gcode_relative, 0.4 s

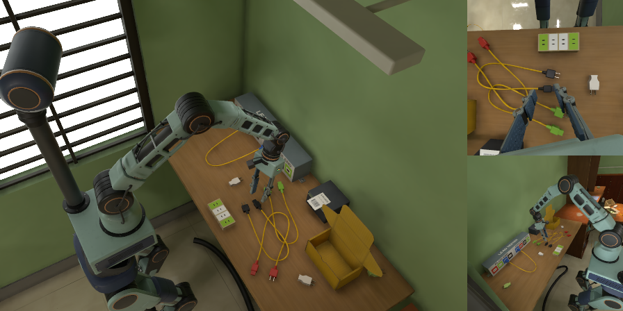R 516 -103 91, -23 -7 -97, -23 97 -1, 44. Base. Camera -63 -806 1378, 35 54 -76, 85 -53 1

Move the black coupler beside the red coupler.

G91 G1 X-4.8 Y-9.5 Z-0.7 A1.2 B4.8 C-27.5 S43.7
